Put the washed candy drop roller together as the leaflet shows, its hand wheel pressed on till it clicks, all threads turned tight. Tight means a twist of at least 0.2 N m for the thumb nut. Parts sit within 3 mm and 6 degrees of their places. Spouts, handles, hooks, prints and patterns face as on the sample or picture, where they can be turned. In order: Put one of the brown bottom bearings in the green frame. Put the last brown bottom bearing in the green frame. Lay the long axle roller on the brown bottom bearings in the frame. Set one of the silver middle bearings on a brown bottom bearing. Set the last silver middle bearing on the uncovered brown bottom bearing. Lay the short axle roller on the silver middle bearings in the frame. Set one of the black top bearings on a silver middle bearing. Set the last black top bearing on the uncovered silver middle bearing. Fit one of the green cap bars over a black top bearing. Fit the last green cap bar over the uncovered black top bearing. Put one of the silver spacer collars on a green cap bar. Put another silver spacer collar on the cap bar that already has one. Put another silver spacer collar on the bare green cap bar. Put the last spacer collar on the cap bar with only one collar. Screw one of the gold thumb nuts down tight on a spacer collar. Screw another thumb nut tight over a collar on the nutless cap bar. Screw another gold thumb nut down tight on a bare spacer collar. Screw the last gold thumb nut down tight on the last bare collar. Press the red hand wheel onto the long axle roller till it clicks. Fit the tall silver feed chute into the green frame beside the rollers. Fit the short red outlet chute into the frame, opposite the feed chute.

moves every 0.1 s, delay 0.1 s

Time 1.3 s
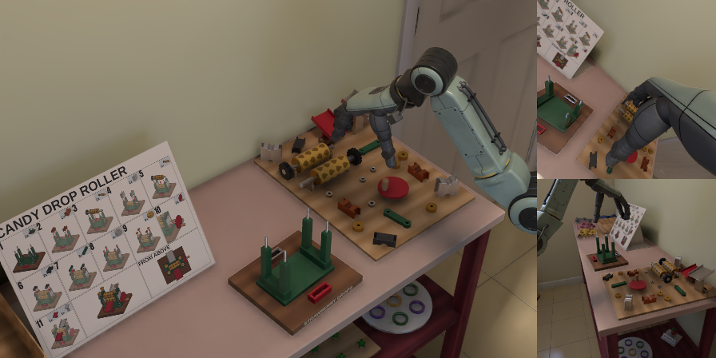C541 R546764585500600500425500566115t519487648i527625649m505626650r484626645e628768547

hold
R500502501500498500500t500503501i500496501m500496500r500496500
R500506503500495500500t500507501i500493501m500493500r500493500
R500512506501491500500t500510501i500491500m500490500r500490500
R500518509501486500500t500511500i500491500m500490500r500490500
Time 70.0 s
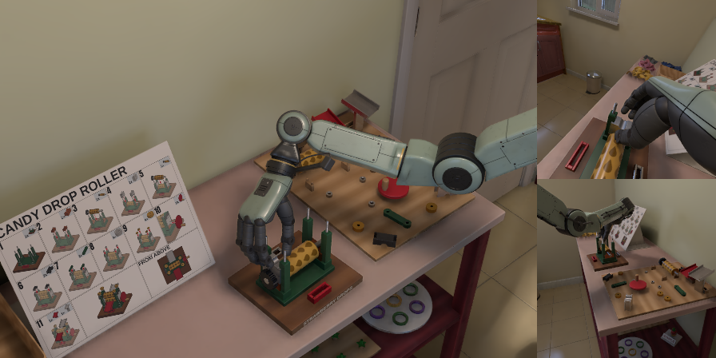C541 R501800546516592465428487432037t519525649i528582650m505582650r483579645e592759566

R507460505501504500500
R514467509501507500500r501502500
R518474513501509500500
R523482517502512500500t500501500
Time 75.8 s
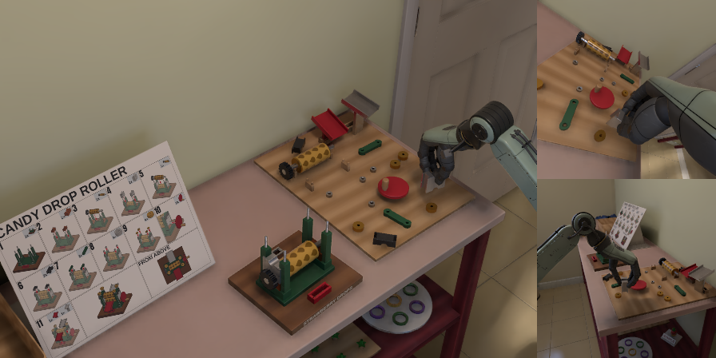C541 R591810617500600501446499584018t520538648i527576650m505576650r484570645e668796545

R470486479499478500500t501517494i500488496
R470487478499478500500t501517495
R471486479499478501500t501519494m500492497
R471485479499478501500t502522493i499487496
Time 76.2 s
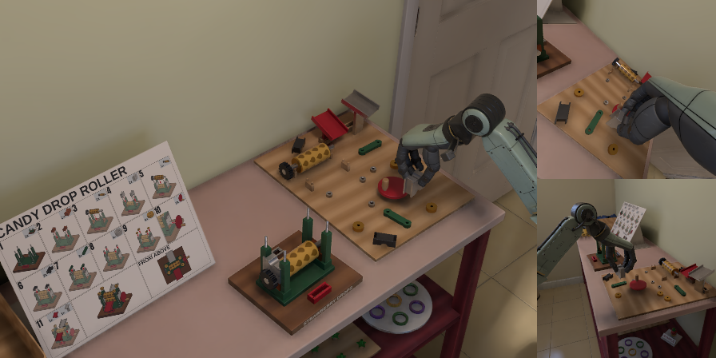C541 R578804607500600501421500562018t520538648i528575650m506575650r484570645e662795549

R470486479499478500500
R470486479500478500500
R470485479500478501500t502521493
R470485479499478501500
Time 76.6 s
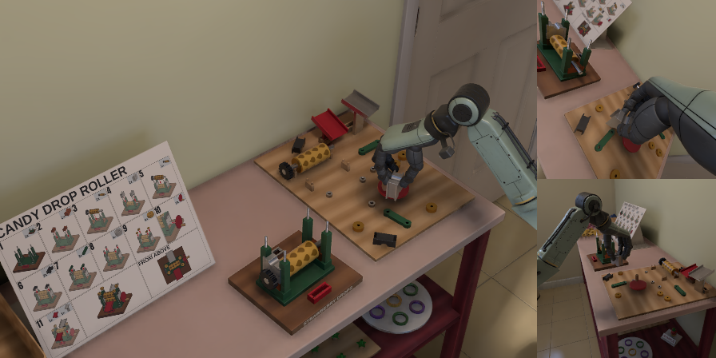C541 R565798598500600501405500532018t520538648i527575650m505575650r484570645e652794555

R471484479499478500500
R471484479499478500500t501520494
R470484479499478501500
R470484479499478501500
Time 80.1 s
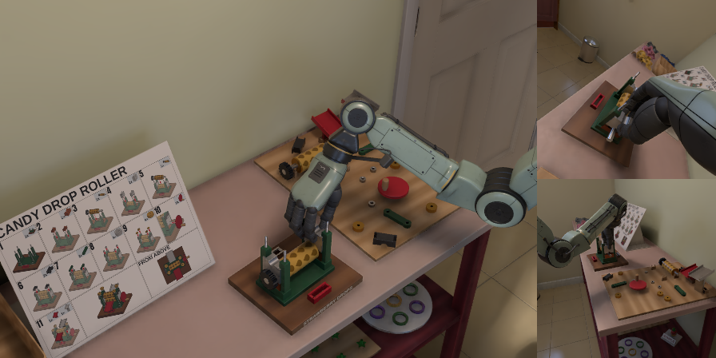C541 R523808567499600499429498430018t520538648i528575650m505575650r484570646e617780564

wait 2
Rt501515495i500491497m500494498r500498499
Rt500505499i500497499m500498499r500499500
Rt500499500i500501500m500501500r500501500
hold
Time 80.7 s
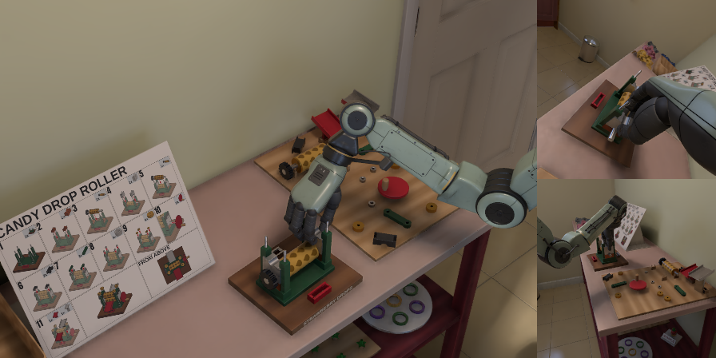C541 R523808566498600499429498430020t519536649i528576650m505576650r484571646e618781564

Ri500501500m500501500r500501500
Rt500500499i500501500m500501500r500501500
Rt500498500i500503500m500503500r500503500
Rt500497500
hold
Rm500501500r500504500
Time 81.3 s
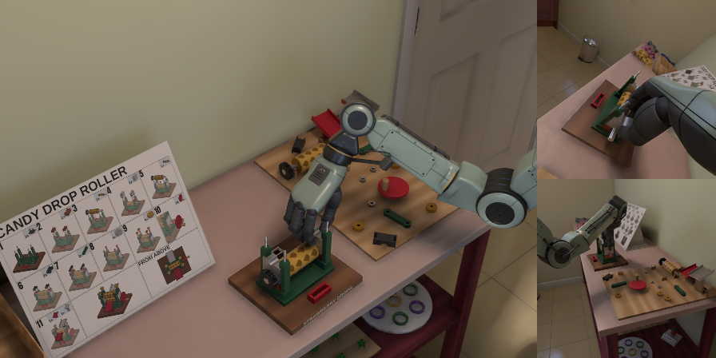C541 R523808567498600499429498430027t519533648i528580650m505580650r484575646e618781564

R500499500r500506499
R500492500
R500483500t500498500i500502500m500502500r500504500
R500470500t500494500i500505500m500505500r500506500
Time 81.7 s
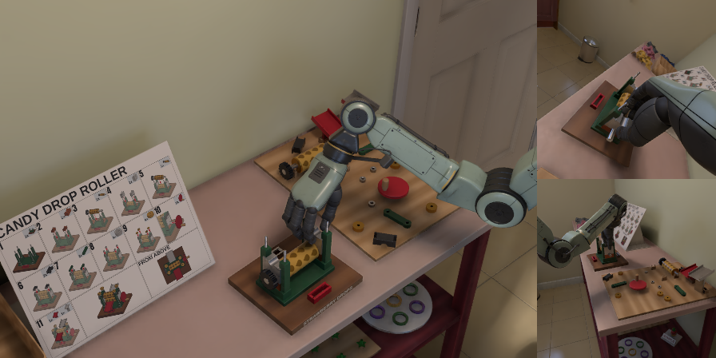C541 R523804567498600499429498430028t519532648i528580650m505580650r484581645e617780564

R500460502500501500500t500491500i500508500m500508500r500509500
R500456512500506500500i499507500m500507500
R500459523499512501500
R500468534498518502500i500502500
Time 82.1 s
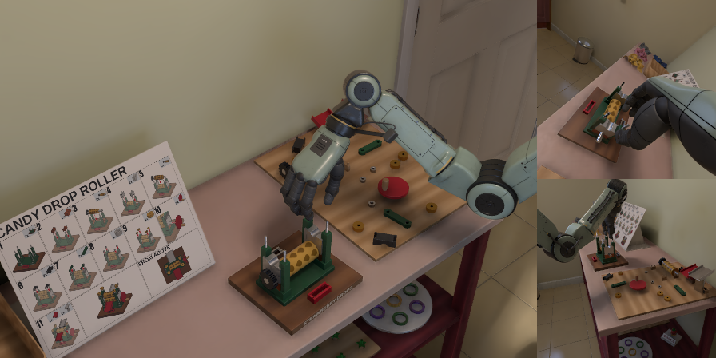C541 R523786572497600499422497437045t519524648i527588650m505589650r484589645e612776568

R501480541498523502500
R501503541499523502500
R500524539500522502500
R500532539500523502500
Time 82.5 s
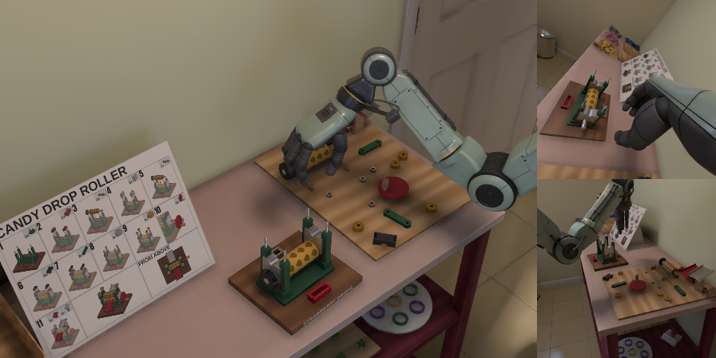C541 R523786590493600498406493467046t519524648i527589650m505589650r484590645e617778572

R500530541500524502500
R501525544500525503500
R501521545501525503500
R501519546501526503500
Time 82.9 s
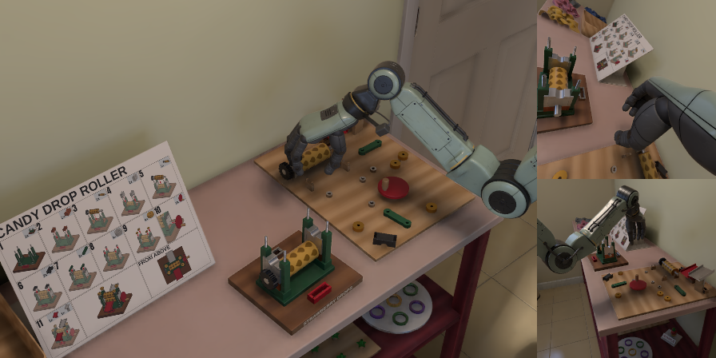C541 R523797609489599500401489505046t519524648i527589650m505589650r484590645e624782572

R500518546502526503500
R500518545502526503500
R500518544502526503500
R500518545503526503500
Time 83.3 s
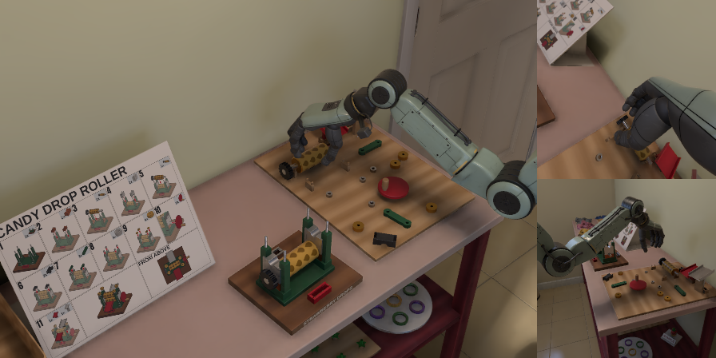C541 R522804630486599506411485543046t519524648i527589650m505589650r484590645e626783573

R500517545503526503500
R499517542503525502500
R499517537503522502500
R499517523503514501500
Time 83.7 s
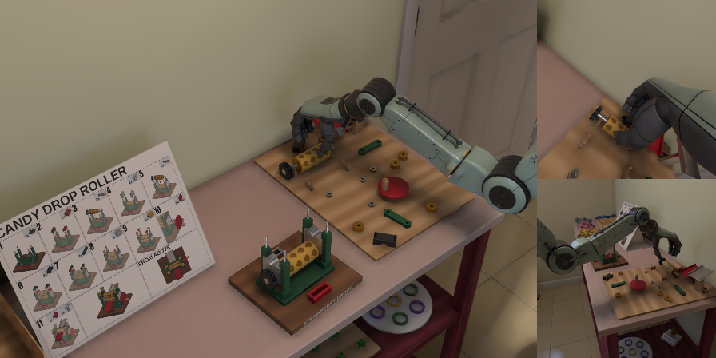C541 R522812649486598513434481572046t519524648i527589650m505589650r484590645e623780575

R500515510502507500500
R500510502
R500504500
hold
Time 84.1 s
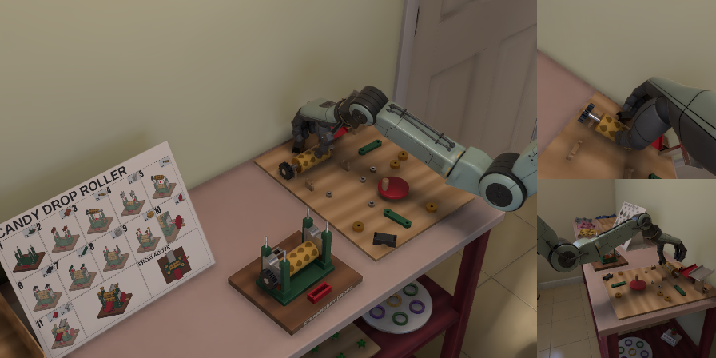C541 R522816652487598516438480576046t519524648i527589650m505589650r484590645e622780575

hold
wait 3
R501505500
R501511499
R501514499
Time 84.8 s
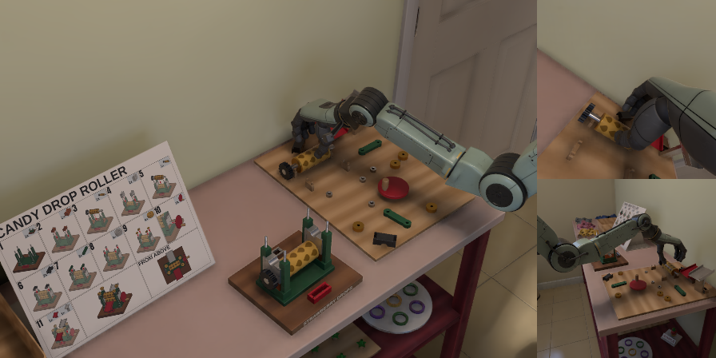C541 R522817652487598516438480576046t519524648i527589650m505589650r484590645e623780575

R500515500
R500514500
R500513500
R500512500
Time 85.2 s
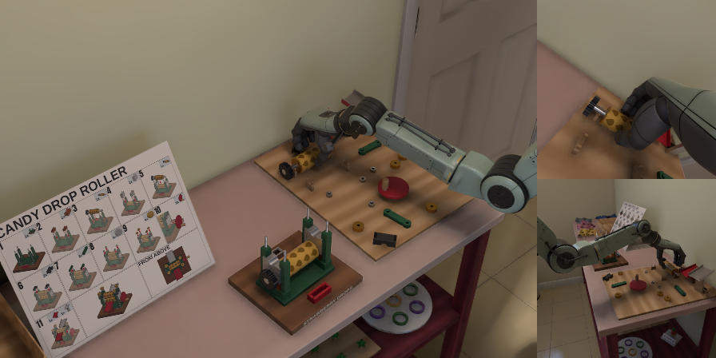C541 R522824652487598516438480576046t519524648i527589650m505589650r484590645e623781575

R500510500
R501505500
hold
R500500500
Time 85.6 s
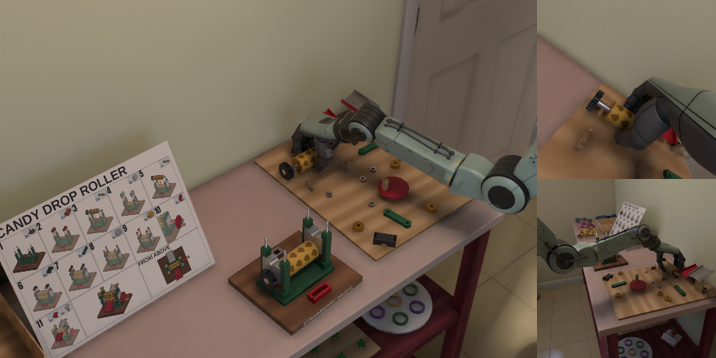C541 R523827652487598516438480576046t519524648i527589650m505589650r484590645e623781575

Rt500501500i500498500m500498500r500499500
Rt500505500i500495500m500494500r500495500
Rt500508500i500492500m500491500r500492500
Rt500510500i500490500m500494500r500490500
Rt501505499i500497499m501498499r500499500
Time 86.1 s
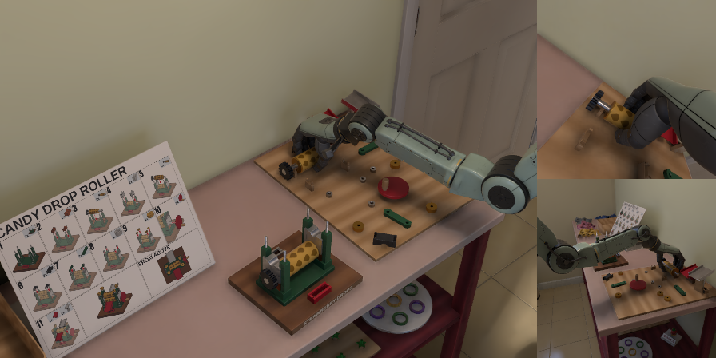C541 R522827652487598516438480576038t519527649i528584650m505584651r483585646e623781575

Rt502521494i499490497m501495497r501496499
Rt504536488i499482494m501490496r501494498
Rt504538486i499479493m500488495
R500499499t504539486i500477493m500486496
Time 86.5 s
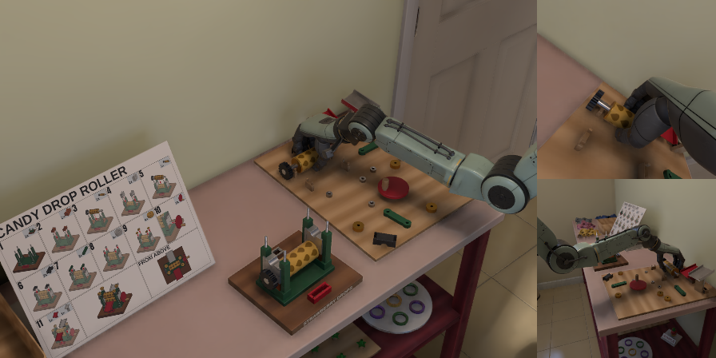C541 R522828652487598516438480576035t520530648i527584650m505584650r484585646e623781575

R500494499
R500488499
R500482500i499477493
R500474499
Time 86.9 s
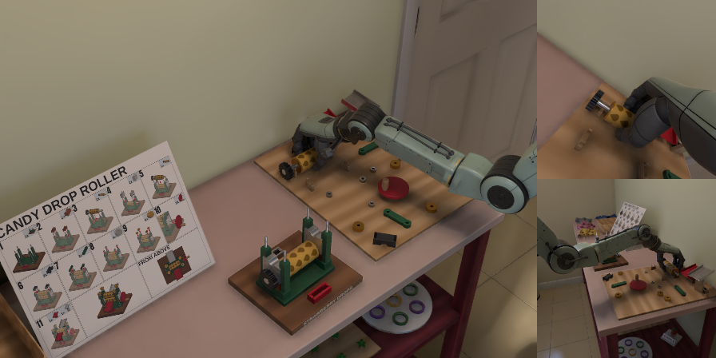C541 R522825652488598515438481576035t520529649i528583650m505583650r484583645e623781575

R500463499
R500454496501500501500
R498456483
R496464468
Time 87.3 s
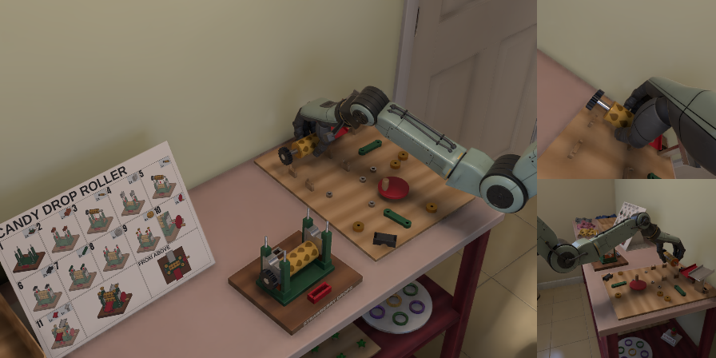C541 R522811649487598516438479576034t521529649i527583650m505582650r484583645e623781574

R495473456500499500500t502540485
R495476451
R495479451500499500500
R495479452500498500500
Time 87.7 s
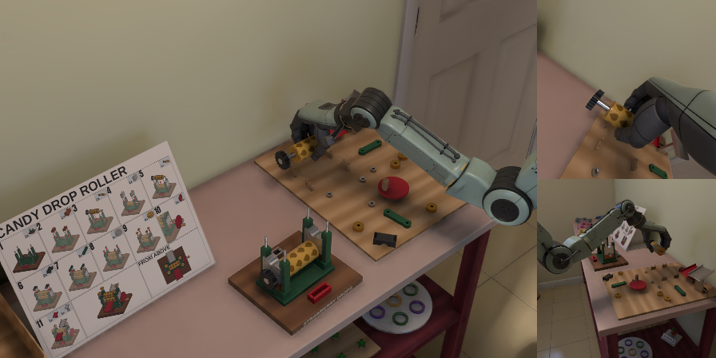C541 R520802628487598517437479575034t521529649i527583650m505582650r484583645e623783566

R495479452
R495479451499498500500
R494478451
R495478451t501541485
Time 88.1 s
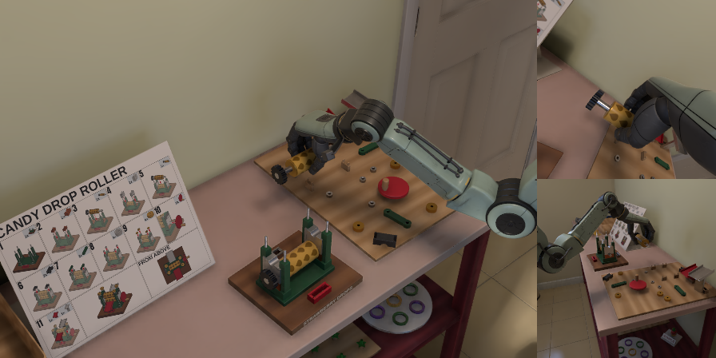C541 R517795607487598516435479573034t521529649i527583650m505582650r484583645e622784558

R495477452500499500500
R495477452500498500500
R495480451
R495483451499498501500
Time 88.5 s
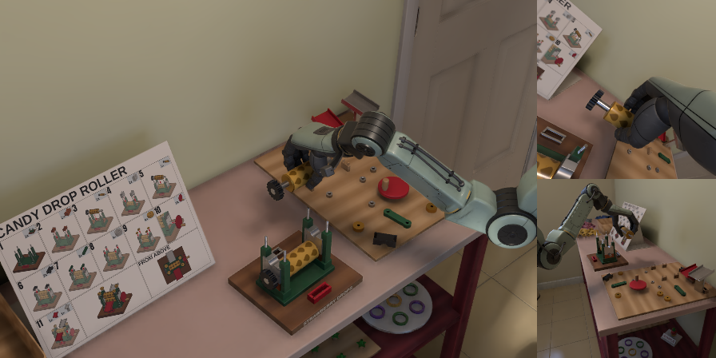C541 R515787586486598516434479572034t521529649i527583650m505582650r484583645e619783550

R495486450
R495489451500499500500
R496493457
R497496465499499500500
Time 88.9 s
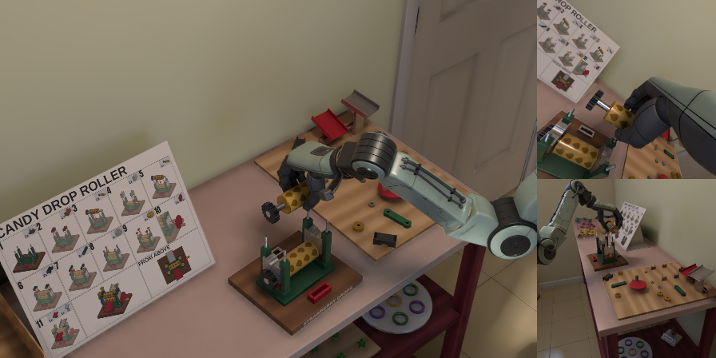C541 R512784565486598516433478571034t521529649i527583650m505582650r484583645e616782542

R498501471499498500500t500541485
R499506477
R500513486
R500518494
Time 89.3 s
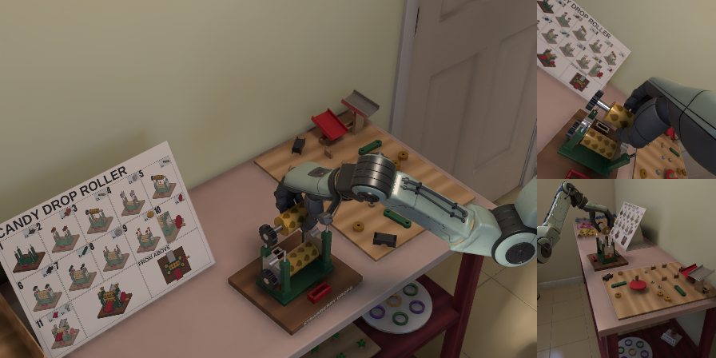C541 R511789554486598516432479570034t520529649i527583650m505582650r484583645e617782538

R501521499
R502520501
R502517501
R501512500
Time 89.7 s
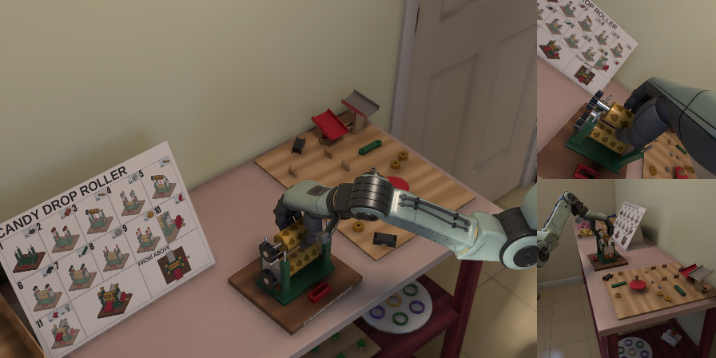C541 R511800554486598515432479570034t520529649i527583650m505582650r484583645e621784538

R502504499
hold
hold
R501495500
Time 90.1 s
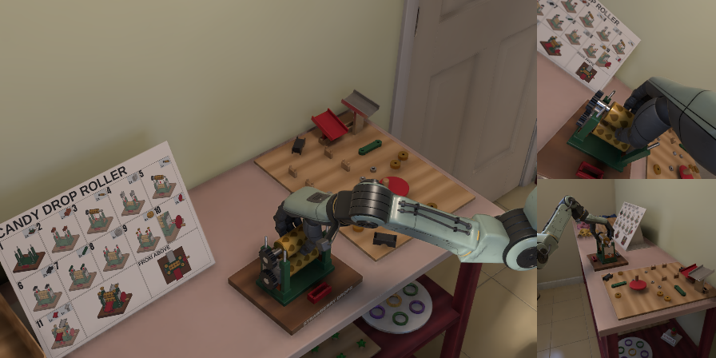C541 R511802554486598515432479570034t520529649i527583650m505582650r484583645e622785539

hold
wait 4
R502494500
hold
hold
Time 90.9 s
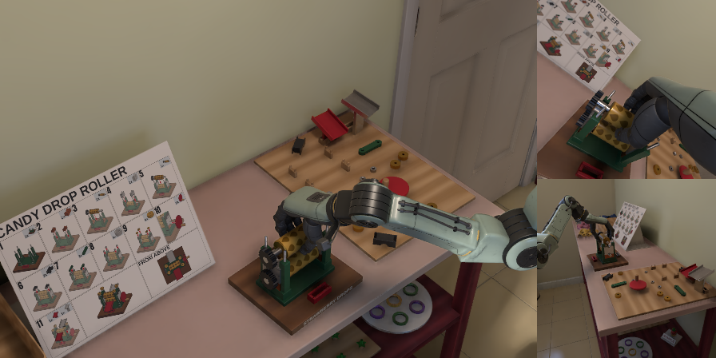C541 R511801554486598515432479570034t520529649i527583650m505582650r484583645e622785539

R502495499
hold
R501496500
R501498501498500501500
R502501501497500502500
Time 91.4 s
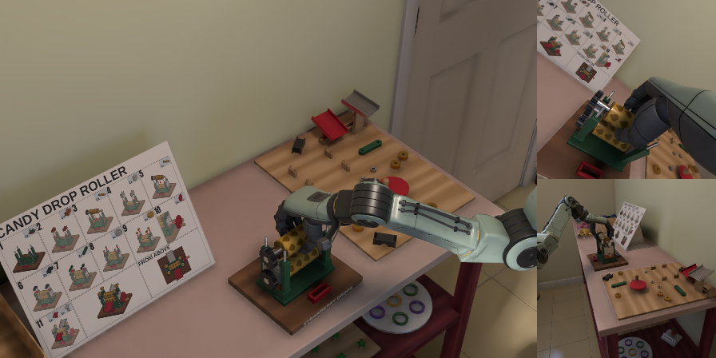C541 R511801554486598515432479570034t520529649i527583650m505582650r484583645e623785539

R502504501t500541484i500479494m501489496
R502505500
R501505499
R501504499
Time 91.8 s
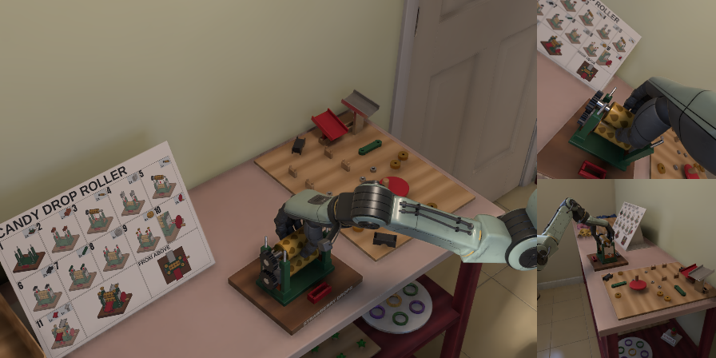C541 R512805555484598513432480571035t519529649i528583650m505583650r484584645e624786539

R502500500
R502497500
hold
hold
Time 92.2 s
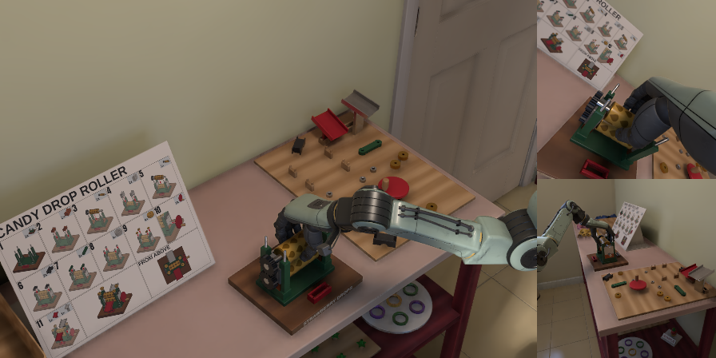C541 R511807555484598513432480571035t519529648i528583650m505583650r484584645e625786539

R501499500t500531490i499484496m500491497r500495499
Rt500511498i500494499m500497499r500498500
Rt500499500i500501500m500501500r500501500
hold
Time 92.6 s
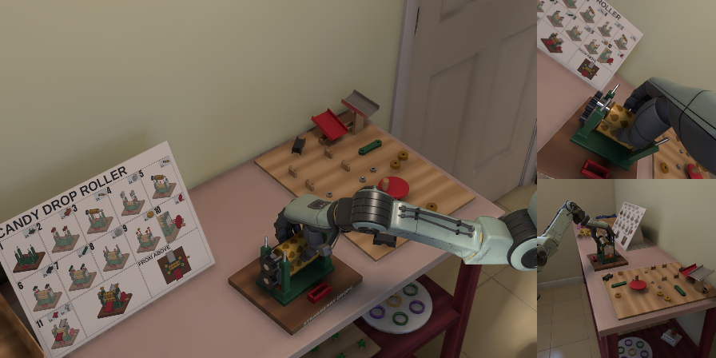C541 R511807555484598513432480571037t519527649i528584650m505584650r484585646e625786540

Ri500501500m500501500r500501500
Rt500500499m500501500r500501500
Rt500498500i500503500m500503500r500503500
Rt500494500i500506500m500506500r500507500
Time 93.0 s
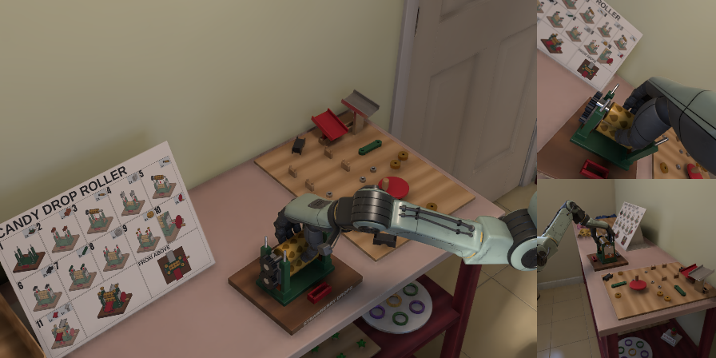C541 R512807555484598513432480571041t519526648i528586650m505586650r484587646e625786539

Rt500494500i500508499m500506499
Rt500497500i499504499m500503499r500503500
R501499500i499500500
R501494500m500499500r500499500
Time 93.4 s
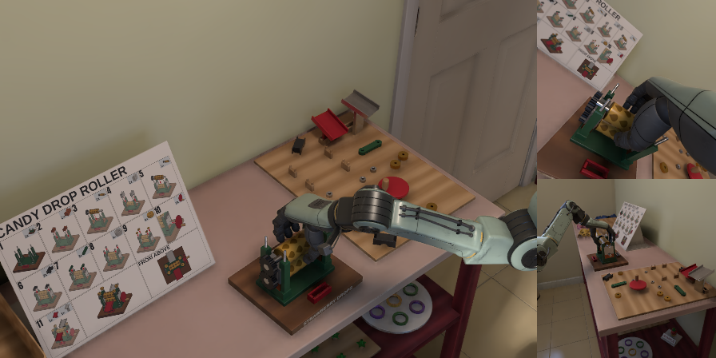C541 R512807555484598513432480571052t519521648i527592650m505591650r484592646e625786539

R500489500
R500486500
R500487500
R500492500
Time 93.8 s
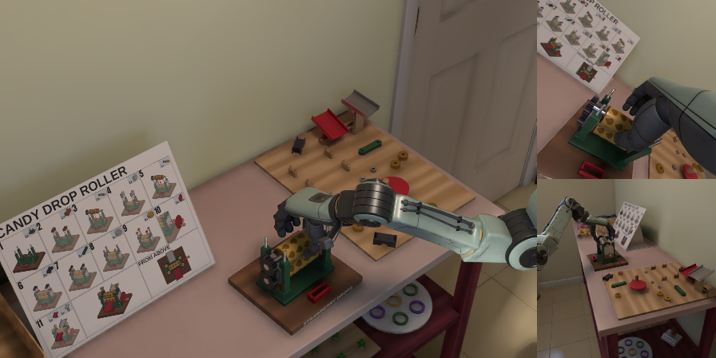C541 R512801555484598513432480571051t519521649i527591650m505591650r484592646e623785539

R500497500
hold
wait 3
R499500500
R499501500
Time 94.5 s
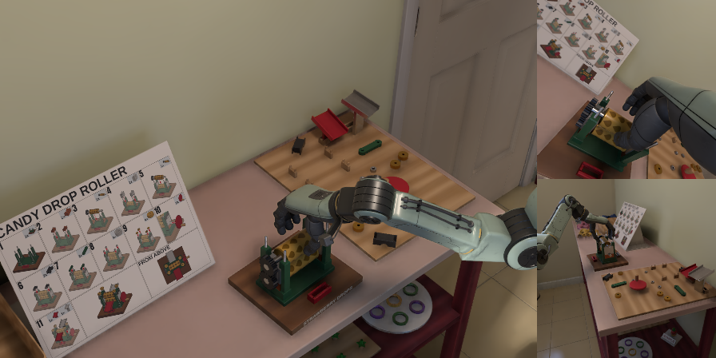C541 R512801555484598513432480571051t519521649i527591650m505591650r484592646e623785539

hold
hold
hold
R500497500
R500491500e500491500
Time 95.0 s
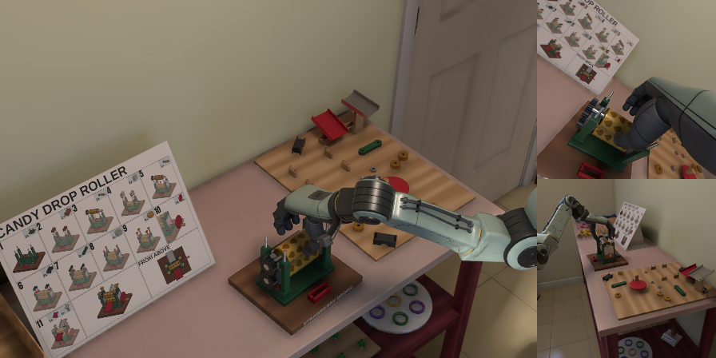C541 R512801555484598513432480571051t519521649i527591650m505591650r484592646e623785539

R500483500e500482500
R500477500e500478500
R500475500e499478500
R500476500e499479500
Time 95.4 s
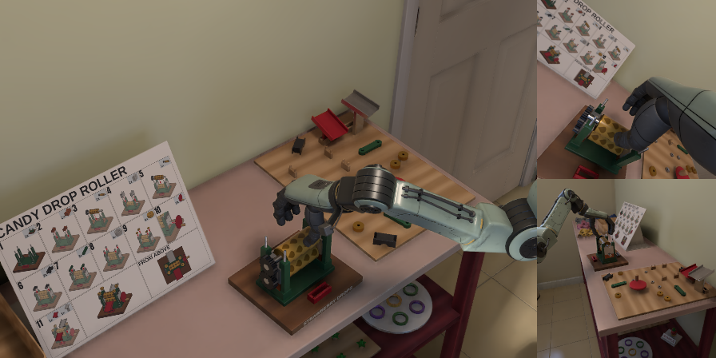C541 R511791555484598513432480571051t519521649i527591650m505591650r484592646e622776539

R500481500e501480500
R500489500e502484500
hold
hold
